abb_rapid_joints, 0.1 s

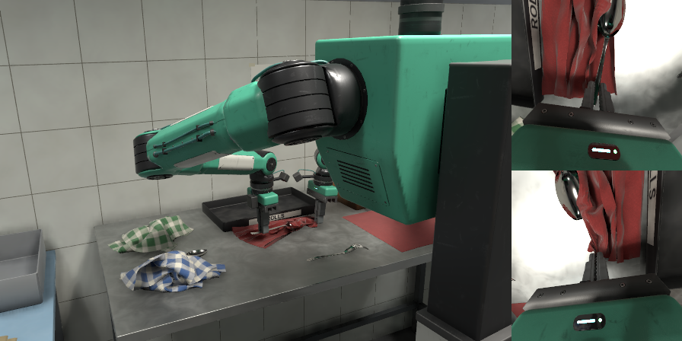R joints 70 39 -100 95 75 -64 -27, 561 -173 23, 0 12 -99, 100 -8 -1, 2. L joints 69 22 -97 91 70 -75 -18, 553 43 43, 1 -2 -100, -100 1 -1, 10. Torso joints 781. Base. Camera -508 642 567, 85 -46 -27, -48 -87 -3
T_ROB_R: MoveAbsJ [69.6,39.1,-99.5,94.7,74.9,-63.7,-26.7], vmax, fine, tool0;
T_ROB_R: g_MoveTo 2.2;
T_ROB_L: MoveAbsJ [69.3,22.2,-96.6,91.2,69.8,-75.2,-17.8], vmax, fine, tool0;
T_ROB_L: g_MoveTo 10.2;
Set_torso [780.7];
Set_base [0.0,0.0,0.0];

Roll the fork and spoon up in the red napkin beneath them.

T_ROB_R: MoveAbsJ [69.8,39.3,-99.6,94.3,74.8,-64.1,-27.0], vmax, fine, tool0;
T_ROB_R: g_MoveTo 0.0;
T_ROB_L: MoveAbsJ [69.4,22.3,-96.8,91.1,69.7,-75.7,-17.8], vmax, fine, tool0;
T_ROB_L: g_MoveTo 6.3;
